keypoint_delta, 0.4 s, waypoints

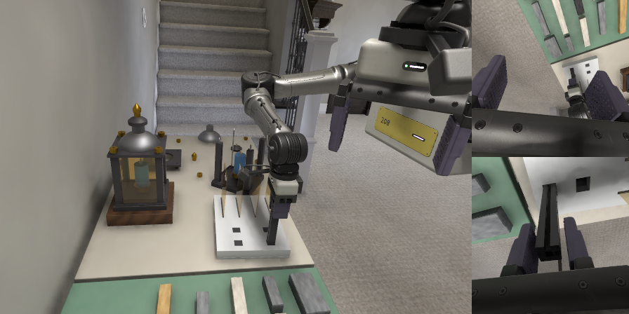R 142 460 665, 0 100 -1, -10 1 100, 32. L 170 120 301, 0 100 0, -91 0 42, 94. Base. Camera 603, 3 43 90, 100 -7 0

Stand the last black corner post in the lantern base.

R500500500497499521502499479 L500500500500500500499499499 B500500500
